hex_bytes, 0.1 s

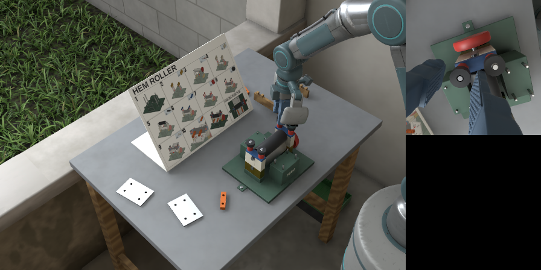R 215 1023 1058, -1 100 1, 14 1 -99, 35. Base. Camera 1189, -2 72 70, 100 3 0

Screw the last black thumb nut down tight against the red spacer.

82E7FC8027FD8055259C3800800800
